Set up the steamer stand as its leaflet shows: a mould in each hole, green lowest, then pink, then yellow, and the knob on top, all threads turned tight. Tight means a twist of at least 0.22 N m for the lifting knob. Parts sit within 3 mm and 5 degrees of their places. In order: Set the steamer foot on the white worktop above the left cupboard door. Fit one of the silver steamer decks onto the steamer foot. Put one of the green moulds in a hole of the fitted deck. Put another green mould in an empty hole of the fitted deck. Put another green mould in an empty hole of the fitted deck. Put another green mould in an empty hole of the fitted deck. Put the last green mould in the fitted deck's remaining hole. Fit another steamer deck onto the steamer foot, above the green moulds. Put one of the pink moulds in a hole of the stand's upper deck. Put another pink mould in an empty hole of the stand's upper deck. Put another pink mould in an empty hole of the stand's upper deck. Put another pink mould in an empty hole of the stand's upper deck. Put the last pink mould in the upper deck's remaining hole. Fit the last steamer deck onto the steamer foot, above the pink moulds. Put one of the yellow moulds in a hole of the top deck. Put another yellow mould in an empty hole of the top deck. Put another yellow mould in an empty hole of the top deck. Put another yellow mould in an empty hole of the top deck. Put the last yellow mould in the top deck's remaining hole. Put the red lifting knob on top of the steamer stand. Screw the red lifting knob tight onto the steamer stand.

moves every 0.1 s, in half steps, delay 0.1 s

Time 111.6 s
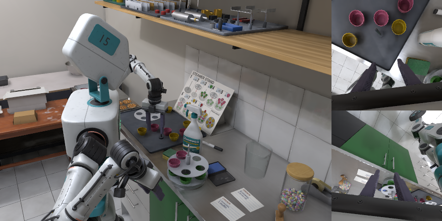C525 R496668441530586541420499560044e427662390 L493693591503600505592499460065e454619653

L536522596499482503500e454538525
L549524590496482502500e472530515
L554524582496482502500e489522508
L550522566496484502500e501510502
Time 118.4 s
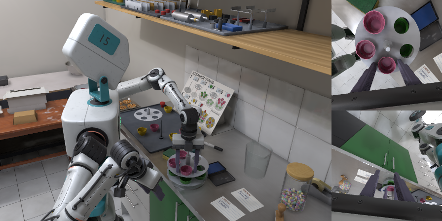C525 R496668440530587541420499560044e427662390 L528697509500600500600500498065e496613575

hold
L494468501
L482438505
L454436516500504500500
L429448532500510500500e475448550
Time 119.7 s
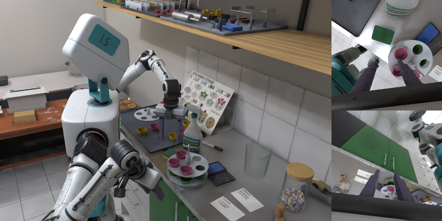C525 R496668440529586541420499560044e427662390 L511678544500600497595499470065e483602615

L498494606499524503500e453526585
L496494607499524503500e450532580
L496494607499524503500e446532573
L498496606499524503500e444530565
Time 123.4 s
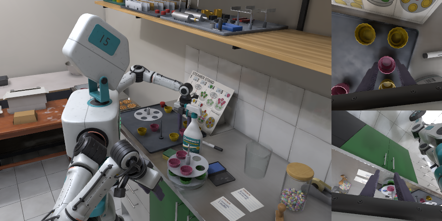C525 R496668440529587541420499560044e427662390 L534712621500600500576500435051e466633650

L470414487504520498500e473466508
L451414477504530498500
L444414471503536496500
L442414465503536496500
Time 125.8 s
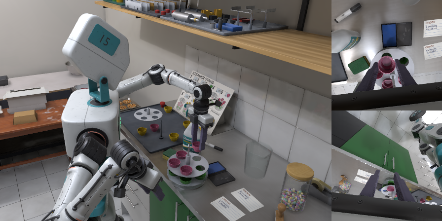C525 R496668440530587541420499560044e427662390 L543681534499600500549500413051e496614593

hold
hold
L501524502
L501548502
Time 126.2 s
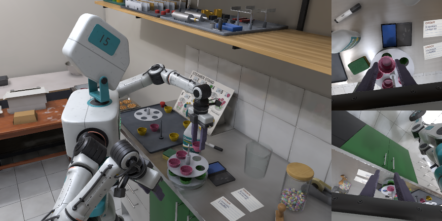C525 R496668440530587541420499560044e427662390 L543681534500600500549500413051e496614593

L500558500
L500554500e506518503
L500544500
L500534500500500500514
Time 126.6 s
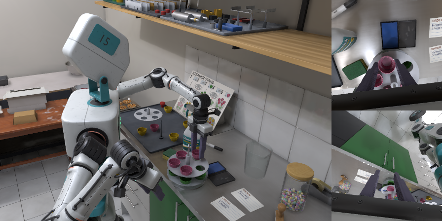C525 R496668440530586541420499560044e427662390 L543693535499600500549500413051e498619594

L500518500
L500506500
hold
hold
hold
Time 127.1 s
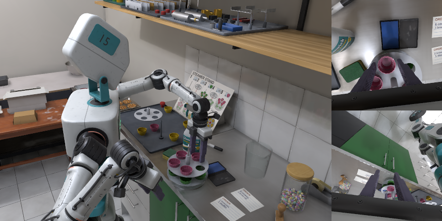C525 R496668440530587541420499560044e427662390 L543697535499600500549500413065e499621594

L496470505501500497500
L488444516
L469448544503504494500e475460550
L452468571506508490500e463458579
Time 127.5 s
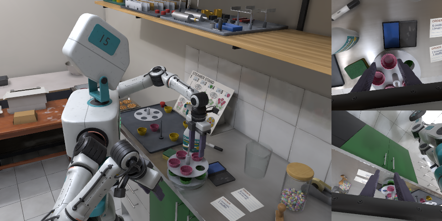C525 R496668440529586541420499560044e427662390 L541689537501600501549500413065e497618597

L446476584506508490500e456464590
L444478585506508490500e450472588
L443484583507506492500e446482586
L441488584504506495500e443490583
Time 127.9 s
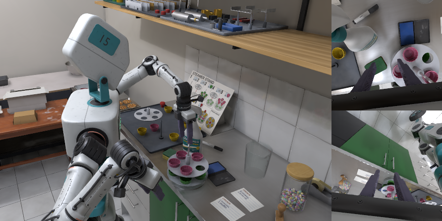C525 R496668441529586541420499560044e427662390 L529684555511599504543499410065e488610616

L442494586e440500583
L440498587500502504500e439512581
L439504585499500507500e436522578
L439510585497498511500e431528574
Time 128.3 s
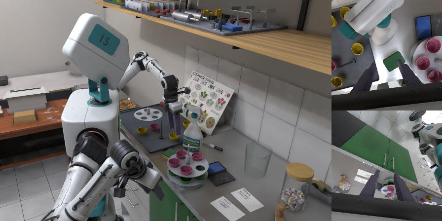C525 R496668440530586541420499560044e427662390 L516682574512599504541499409065e474610634

L439512585496496514500
L438512584496496514500
L437512584496496514500
L438512586496496514500
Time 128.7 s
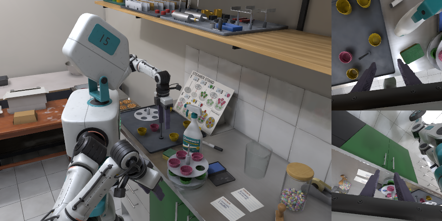C525 R496668440529586541420499560044e427662390 L503685592504600501543499410065e458617650

L439514585496498514500
L442516586496498514500
L450522588496496514500
L464530592497496511500
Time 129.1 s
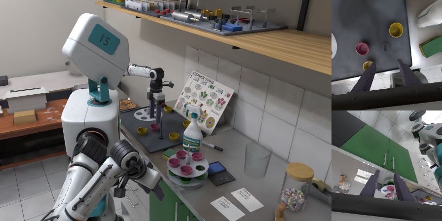C525 R496668440529586541420499560044e427662390 L490688611495600496545499411065e438630660

L486540592499496510500
L503548585498496508500
L513546570499496507500
L517538552
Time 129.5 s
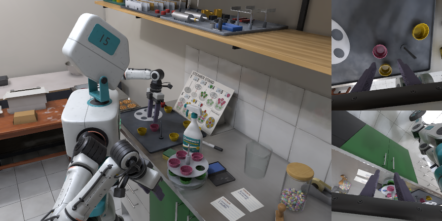C525 R496668440530586541420499560044e427662390 L488697629488599492548499412065e427639662

L513522527
hold
L501500502
hold
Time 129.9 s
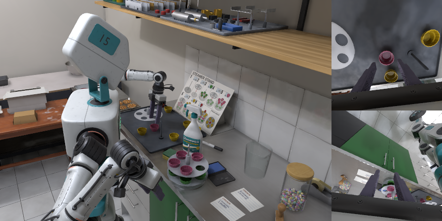C525 R496668440530586541420499560044e427662390 L490701635487599493549500413065e427640662

L500504500
L502524499
L503544501
L503550501
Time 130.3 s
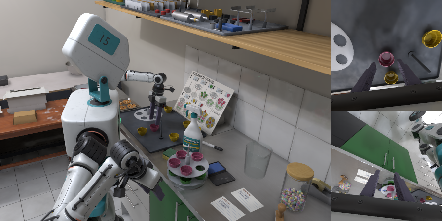C525 R496668440530586541420499560044e427662390 L490704635488599494549500413065e427640662

L500544500500500500481
L500526500
L500510500
hold
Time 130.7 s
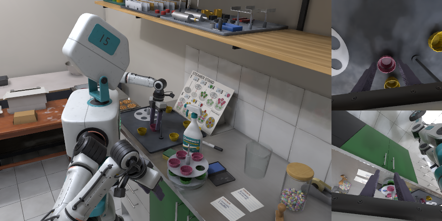C525 R496668440529587541420499560044e427662390 L490712635487599494549501413054e427641662

hold
hold
L500502500500500500493
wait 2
L499470494500498500500
L496440484499494498500
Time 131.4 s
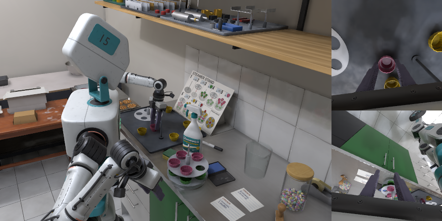C525 R496668440530586541420499560044e427662390 L490712635487599494549501413050e427641662

L488430457499488498500
L481432431502482499500
L479436420502478499500e516476496
L479438416500476500500e519466497
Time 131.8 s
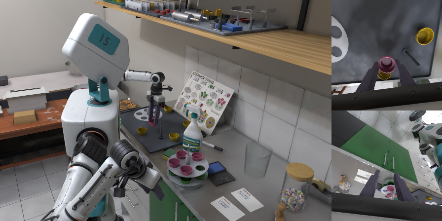C525 R496668441530587541420499560044e427662390 L488698626490599493556500417050e427640662

L485442413500478500500e535458493
L494446410500480500500
L513456406500484500500
L533468405498490501500
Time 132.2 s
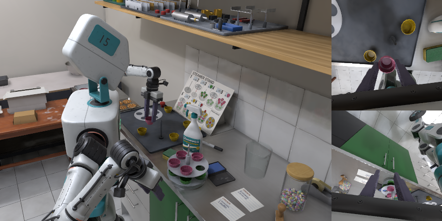C525 R496668440529587541420499560044e428662390 L485685607492600494569501428050e434631661

L552480408
L564490413497498499500
L570498414497500499500e591454441
L572500415e586462437
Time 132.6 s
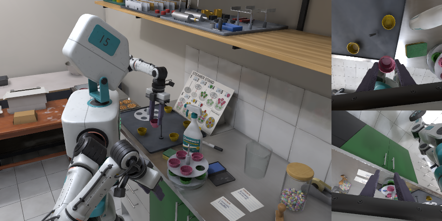C525 R496668440530587540420499560044e428662390 L494680587492599494572501431050e454617651

L575500416497502499500e584474432
L576502418e577482429
L574502419497502499500e571488425
L574500419497502499500e566494421
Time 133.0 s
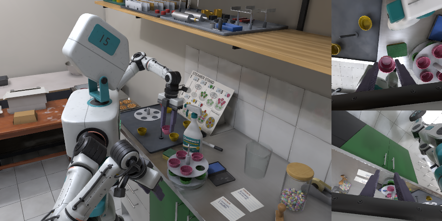C525 R496668440530587540420499560044e427662390 L510680569491599493572502430050e473611636

L574500419497502499500e562500416
L573502417497502499500e557504412
L573502417e552510408
L576500418498502496500e546514404
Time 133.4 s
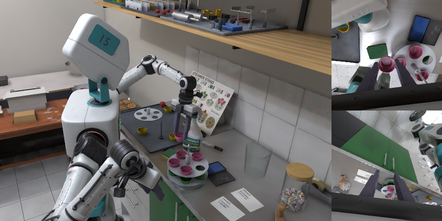C525 R496668440530587540420499560044e427662390 L525680552490599492571502429050e487610617

L576502418496504497500e541520400
L573502417e535524392
L565502415499498498500e526528384
L553504412499494498500e515528380
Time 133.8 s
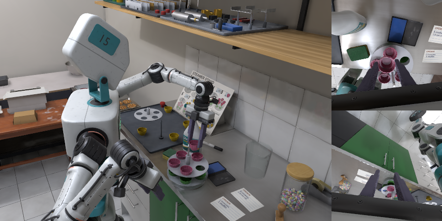C525 R496668440530587540420500560044e427662390 L541679534489599491569501428050e496614594

L520506423499490498500
L489506442499484498500
L486504469
L496500488499496498500
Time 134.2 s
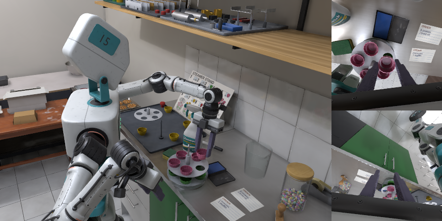C525 R496668440529587541420499560044e427662390 L545680518490599490575501434050e498618576

L501500497
hold
L500504500
L499524498
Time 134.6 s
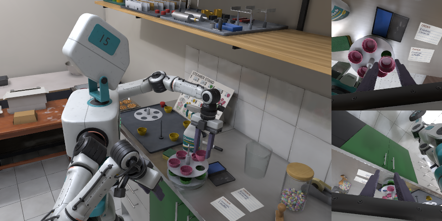C525 R496668440529587541420499560044e427662390 L545680516491599490576500435050e498618576

L498548496
L499556498
L500552500e506518506
L500544500e504514503
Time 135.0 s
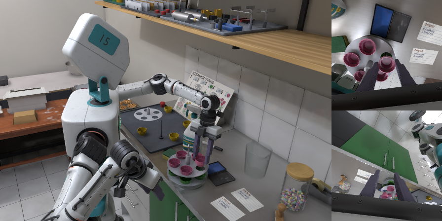C525 R496668440529587541420499560044e427662390 L544689516491599490576500435050e499622578

L500534500500500500515e504514503
L500520500e503508501
hold
hold
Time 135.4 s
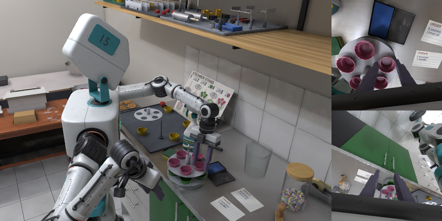C525 R496668440530586541420499560044e427662390 L544696516491599490576500435060e500624578

hold
hold
L500466500
L500432500
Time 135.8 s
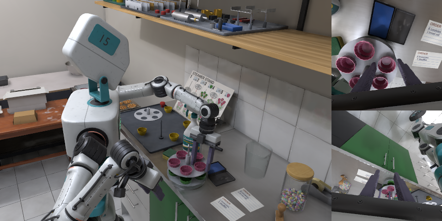C525 R496668440529587541420499560044e427662390 L544696516491599490576501435065e500624578

L500408500
L498398501e483456482
L492396511e480450493
L485404526500500500479e482452512
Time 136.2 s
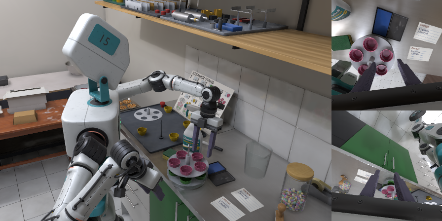C525 R496668440529587541420499560044e427662390 L544675516491599490576500435065e497617576

L472428554e483454557
L458458577502500499500
L448486589
L446506593503500501500e472484613
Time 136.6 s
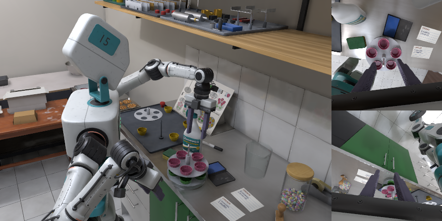C525 R496668440529586541420499560044e427662390 L537661529493599490576499435053e493606588

L449514594e466490605
L449516594503500501500e461496601
L447518595e458504598
L448518597503502501500e452508592
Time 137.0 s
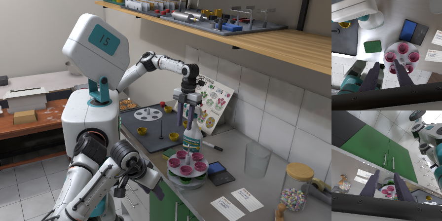C525 R496668440529586541420499560044e427662390 L525664550494599491576499435044e485603612

L450518596
L450520596504500500500
L453522598e440522578
L456520599503500501500e435526574
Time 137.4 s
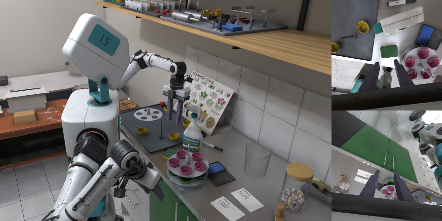C525 R496668440529586541420499560044e427662390 L514668571495600493576499435044e474607632

L458522598503500501500e432534568
L460524599503500501500e431540562
L463524600504500500500e429542557
L465526599e427546551
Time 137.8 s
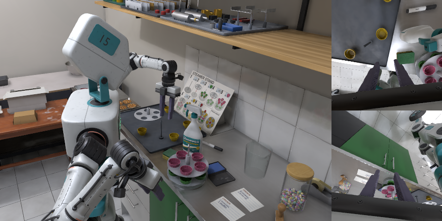C525 R496668440529586541420499560044e427662390 L506673593495600494576499435044e458614648

L468528600e428552544
L470528600502500499500e428552535
L470528600504500498500e428550527
L470528600
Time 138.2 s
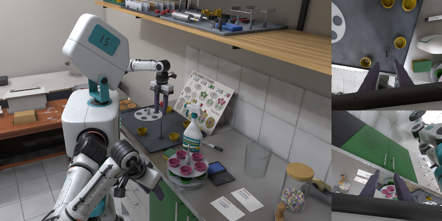C525 R496668441529586541420499560044e427662390 L498679615496600495576499435044e442625658

L470528600504500500500
L471528602504500500500
L471528602
L471528602504500498500
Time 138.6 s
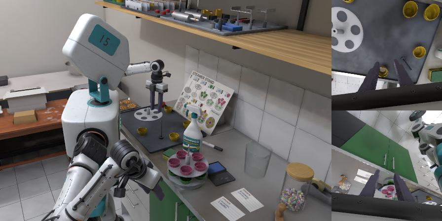C525 R496668440529586541420499560044e427662390 L492685637497600496576500435044e427637662

L473528601
L473528601504500500500
L471528602504500500500
L471528602504500498500
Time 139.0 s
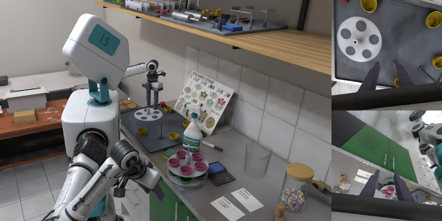C525 R496668440530586541420499560044e427662390 L485691659498600497576500435044e416646662

L473526601504500498500e478524494
L474526598505500497500
L478522585
L482518567
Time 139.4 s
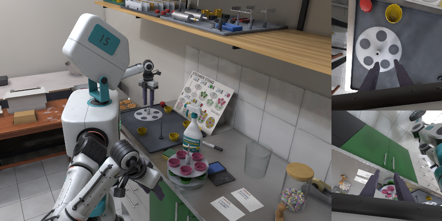C525 R496668441530586541420499560044e427662390 L479697680500600499576499435044e410651661

L493508538
hold
hold
hold
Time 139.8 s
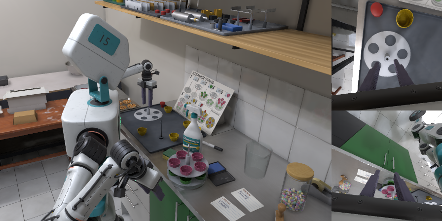C525 R496668440529586541420499560044e427662390 L477699687500600499576500435044e410651661

L506524503
L512546505
L509550504
L504542503502500499468
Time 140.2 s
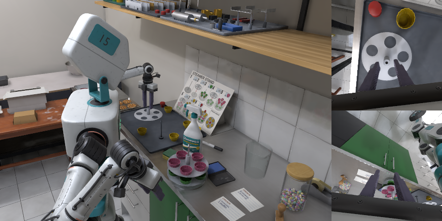C525 R496668440529587541420499560044e427662390 L479705688499600500576500435044e410650661

L500526500
L500512500
hold
hold
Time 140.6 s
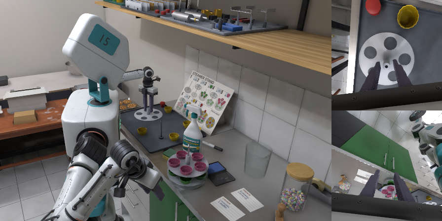C525 R496668440529587541420499560044e427662390 L479710688500600500576500435028e409650660

hold
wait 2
L500472487498494501500
L498448471498486501500
L498442451500476500500
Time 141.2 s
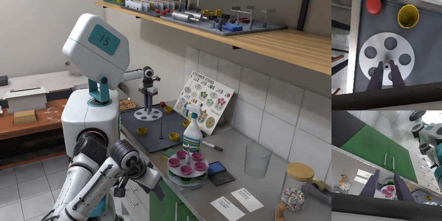C525 R496668441529587541420499560044e427662390 L479708687500600500577500436020e409650660

L497450431498466501500e496514497
L497454424496462502500e497508499
L497456424496462502500e500502500
L495456423496462502500
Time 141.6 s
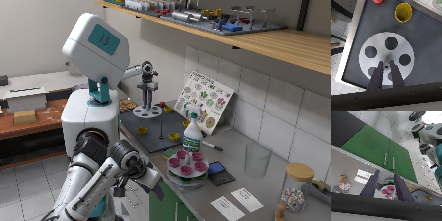C525 R496668441529587540420499560044e427662390 L478697674500600499590500456020e408652660

L496454422496462502500
L499454414496466502500
L503452405496470500500
L507452400496478500500
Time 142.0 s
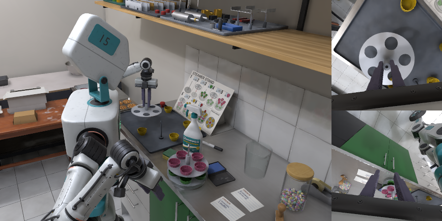C525 R496668441529587540420499560044e427662390 L478687656499600498598500482020e410651661

L513456398496488500500
L516460396
L520464394496504502500
L522464395496508502500
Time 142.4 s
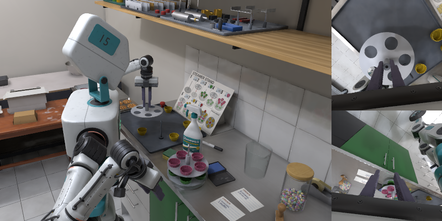C525 R496668441529587540420499560044e427662390 L480678634500600497600500493020e418643662

L522464395496510500500
L521466393496510500500
L521466393496510500500
L522464395496510500500
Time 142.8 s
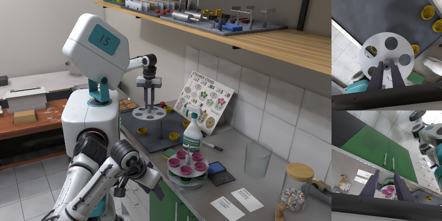C525 R496668441530587540420499560044e427662390 L484670611499600496599500487020e433631661

L524464394496510500500e576432463
L523464392494510501500e574430453
L523464392496510500500
L524466394496510500500
